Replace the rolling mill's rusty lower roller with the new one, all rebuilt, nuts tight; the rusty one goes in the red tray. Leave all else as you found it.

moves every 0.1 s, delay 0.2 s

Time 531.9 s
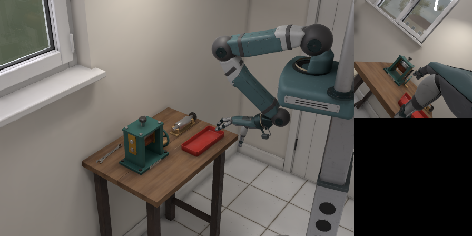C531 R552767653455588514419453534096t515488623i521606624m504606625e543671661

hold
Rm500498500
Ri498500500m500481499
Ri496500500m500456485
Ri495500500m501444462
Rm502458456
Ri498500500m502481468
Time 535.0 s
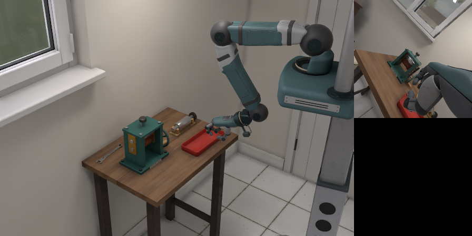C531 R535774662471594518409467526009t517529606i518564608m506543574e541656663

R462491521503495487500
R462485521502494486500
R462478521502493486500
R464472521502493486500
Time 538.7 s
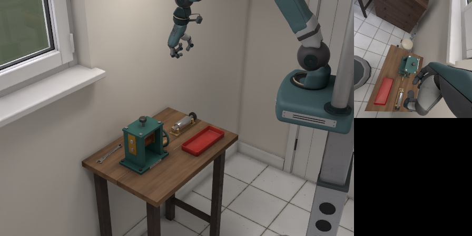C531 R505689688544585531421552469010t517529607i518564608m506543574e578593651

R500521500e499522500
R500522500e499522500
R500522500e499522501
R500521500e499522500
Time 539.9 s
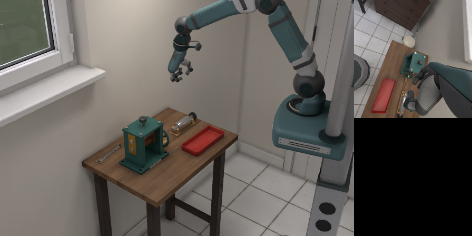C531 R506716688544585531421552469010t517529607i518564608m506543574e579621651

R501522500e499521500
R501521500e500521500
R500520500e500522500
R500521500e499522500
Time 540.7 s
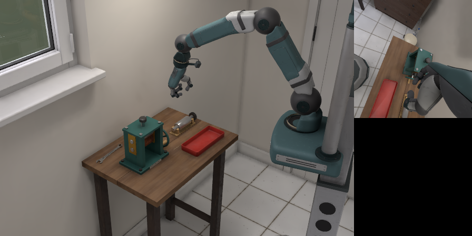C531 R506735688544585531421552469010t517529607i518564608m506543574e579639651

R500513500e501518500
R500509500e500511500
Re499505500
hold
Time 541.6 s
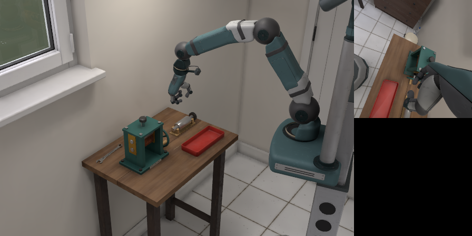C531 R506742688544585531421552469010t517529607i518564608m506543574e579649651

B500500527
B500500536
B500500543
R500500499 B500500550
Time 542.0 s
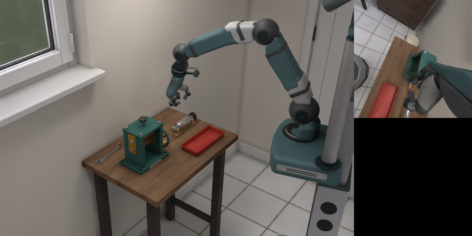C531 R503742682542585533422552465010t517529607i518564608m506543574e578649648

B500500557
R500500499500499500500 B500500563
B500500568
B500500573
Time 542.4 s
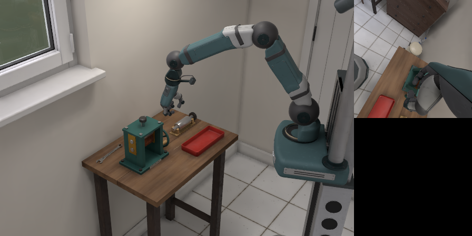C531 R496742662537585539428552454010t517529607i518564608m506543574e575649639

B500500577
B500500579
B500500581
B500500583
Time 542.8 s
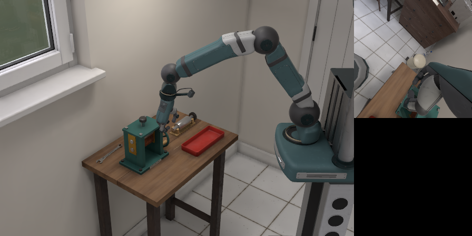C531 R491742631527585546440552439010t517529607i518564608m506543574e574649626

R500500499 B500500582
B500500582
B500500580
B500500577
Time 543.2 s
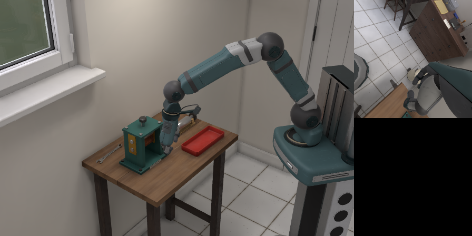C531 R495742596515585551457552426010t517529607i518564608m506543574e576649612

B500500573
R500500501 B500500569
B500500564
B500500558
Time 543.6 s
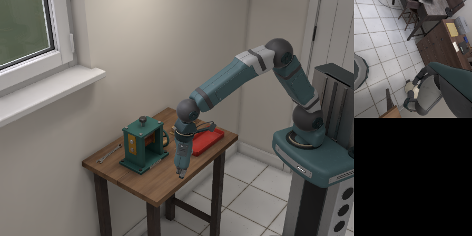C531 R506742564503585553475552418010t517529607i518564608m506543574e581649598

B500500551
B500500544
B500500536
R499500501 B500500529
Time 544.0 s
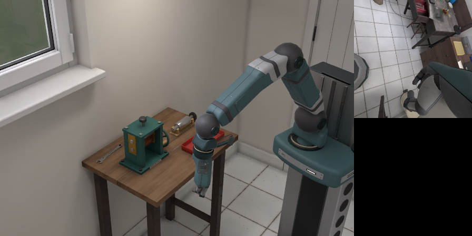C531 R519742542493585553490552415010t517529607i518564608m506543574e587649589

B500500520
B500500511
R499500501500501500500 B502500504
B510500500
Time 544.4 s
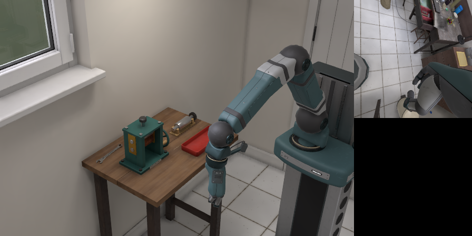C531 R527742532488585552498552415010t517529607i518564608m506543574e590649585

B522500499
B534500499
B545500499
B554500499
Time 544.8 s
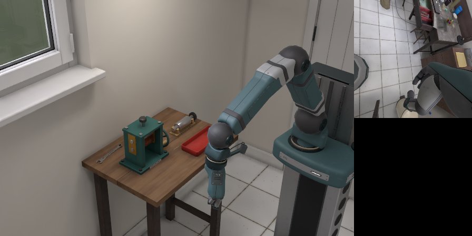C531 R525742529488585552498552415010t517529607i518564608m506543574e587649582

B560500500
B563500500
B564500500
B560500499
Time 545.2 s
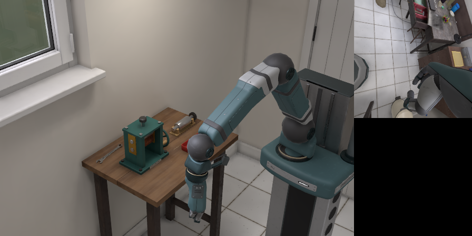C531 R508742513488585552498552415010t517529607i518564608m506543574e571649566

B555500499
R501500500 B547500499
B537500500
B525500500
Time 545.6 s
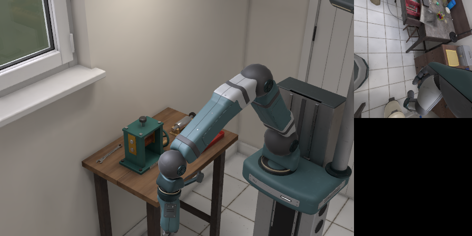C531 R489742495489585552498552415010t517529607i518564608m506543574e553649548

B513500500
B503500498
B499500492
B499500484
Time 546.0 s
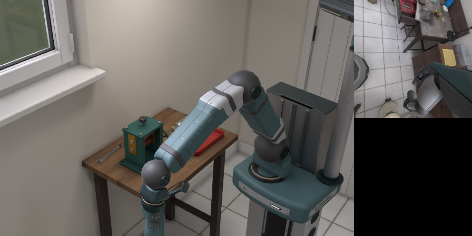C531 R481742486489585552498552415010t517529607i518564608m506543574e544649539

B500500477
R499501500 B500500470
R499500501 B500500463
B500500456
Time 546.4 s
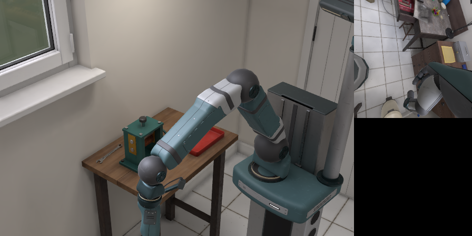C531 R477742491491585553494552415010t517529607i518564608m506543574e543649541

B500500450
R500500501 B500500445
B500500439
B500500434
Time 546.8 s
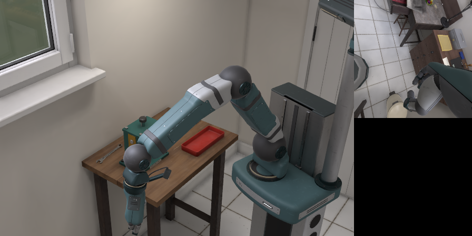C531 R466742506498585553483552416010t517529607i518564608m506543574e538649548

B500500430
B500500427
B500500423
B500500420
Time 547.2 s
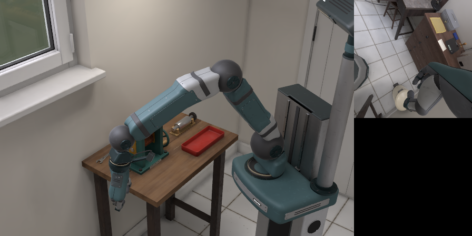C531 R454742532508585553467552421010t517529607i518564608m506543574e533649558

B500500418
R500500501 B500500417
B500500416
B500500416
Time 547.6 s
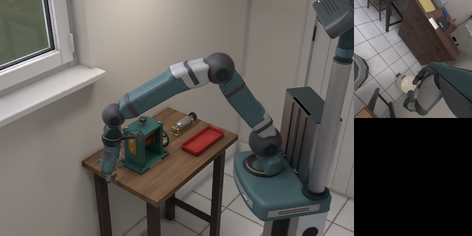C531 R447742565520585549449552431010t517529607i518564608m506543574e529649572

B500500416
B500500417
B500500419
B500500422
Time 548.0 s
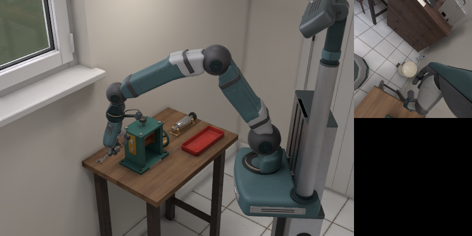C531 R447742601532585543434552446010t517529607i518564608m506543574e528649587

B500500426
B500500429
B500500433
B500500438
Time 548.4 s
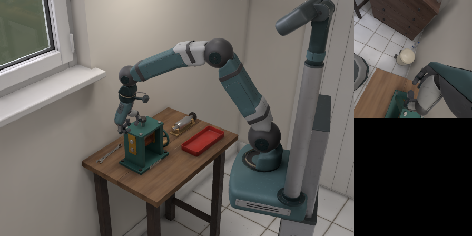C531 R456742634541585534423552463010t517529607i518564608m506543574e532649601

B500500443
B500500449
R499500499 B500500456
B500500463
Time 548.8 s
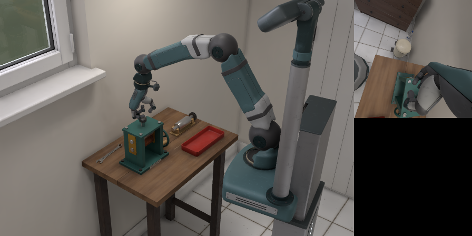C531 R469742658547585525417552479010t517529607i518564608m506543574e537649612

B500500469
B500500476
B500500483
R500499499 B500500490
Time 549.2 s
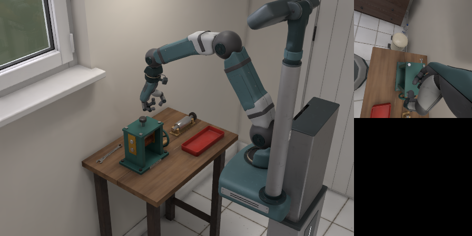C531 R478742672550585520415552489010t517529607i518564608m506543574e541649618

hold
hold
hold
hold
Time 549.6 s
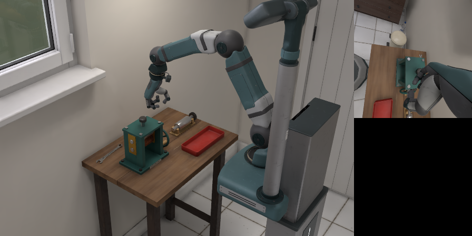C531 R482742675550585518415552492010t517529607i518564608m506543574e542649619

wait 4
R497503498501503502500
R493507496502507504500
R490510493503510507500
R488512492503512509500
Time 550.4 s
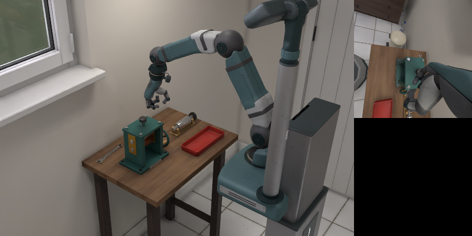C531 R481743675550585517414551493010t517529607i518564608m506543574e542649619

R486513491503513510500
R485514490502514511500
R485514490502514511500
R486513490501513511500
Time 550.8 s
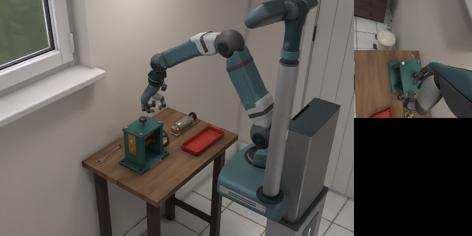C531 R476748672542590513409541510010t517529607i518564608m506543574e542648617

R486513490501513512500
R486514490501512512500
R486514490500512512500
R487514491499512513500
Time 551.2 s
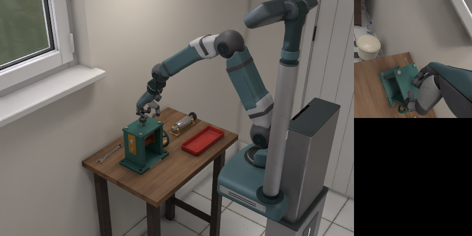C531 R469754667528596507408525530010t517529607i518564608m506543574e542648615

R487513491499512513500
R488512491498510512500
R490510492498508509500
R493507495499505507500
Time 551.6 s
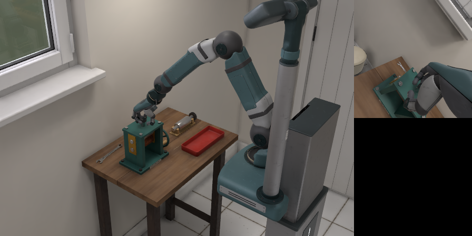C531 R462760663510599503412508546010t517529607i518564608m506543574e540648614

R497504497499503504500
hold
R500500500500500500500
hold
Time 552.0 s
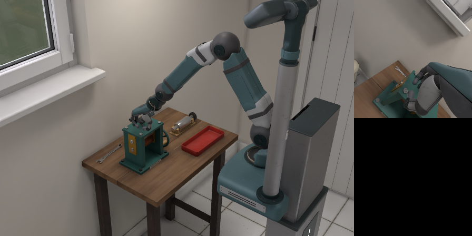C531 R459763661500600500416500554010t517529607i518564608m506543574e538649614

hold
R499508500
R499516500
R500518500
R500515501
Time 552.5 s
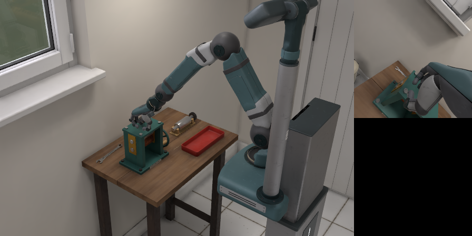C531 R459765661500600500416500554010t517529607i518564608m506543574e538650615

R500509500
R500503500
hold
hold
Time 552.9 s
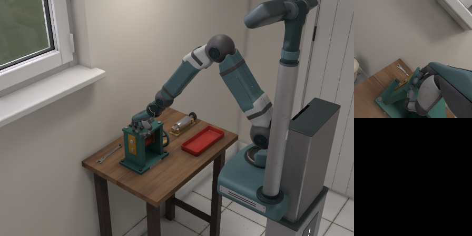C531 R459771661500600500416500554010t517529607i518564608m506543574e534652617

R504499506500501500500
R507498510500502500500
R509498504500502500500
R509500496
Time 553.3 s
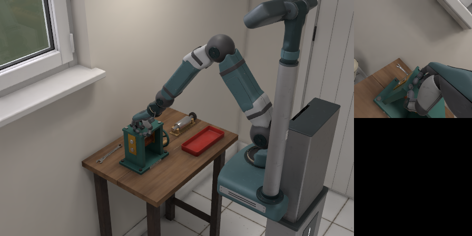C531 R460771662500600500416500555010t517529607i518564608m506543574e535652617

R505501492500499500500
R500501493
R498501495500499500500
R496502495
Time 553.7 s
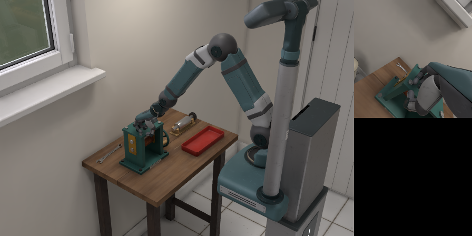C531 R462771661500600500417500555010t517529607i517565608m506543574e536651617

R495502493500498499500
R496502492500498499500i500497499
R499501492500498500500i500496499
R501501493
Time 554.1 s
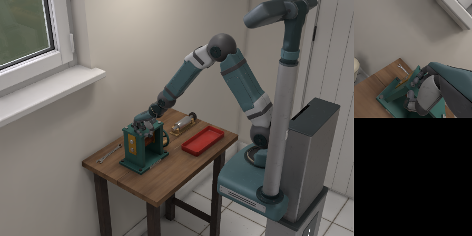C531 R461771660500600500416500554011t517529607i517567608m506543574e536651616

R501500493i501494499
R498499495500499500500i501493498
R490499503i501492497
R483500511i501494497
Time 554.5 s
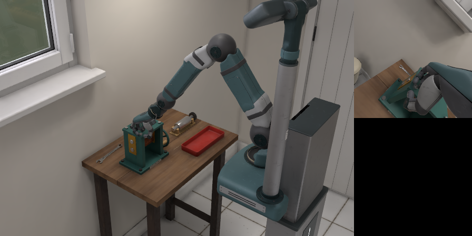C531 R460771657500600500415500553012t517529607i517568609m506543574e536651615

R487501512i500500499
R496502509500501500500i499503501
R502501506
R503502506500501500500
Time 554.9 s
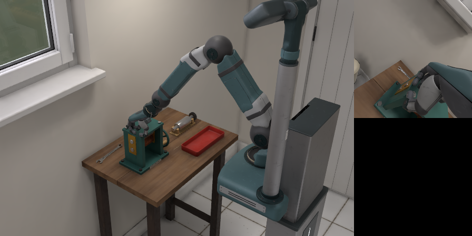C531 R455771660500600500415500552010t519528607i518562606m506543574e533653617

R503502507500501500500t496502499
R503502507500502500500
R502502508
R500502509500501500500
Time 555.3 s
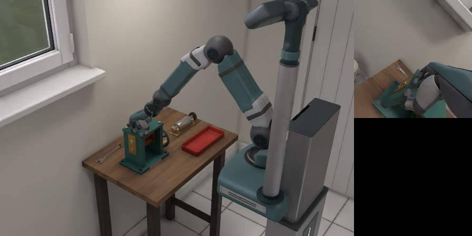C531 R457771662500600500416500554011t525528607i518564608m506543574e533653618

R498501509t491504498
R500499506500501500500t492505497
R509499497t495505497
R518499488t501501499
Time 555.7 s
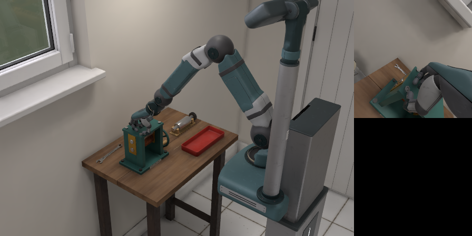C531 R458771665500600500417500555011t516528607i518564608m506543574e533654619

R513500487500499501500t504499501
R503502491
R497502495500499500500
R496501495500498499500t501499500i500499500
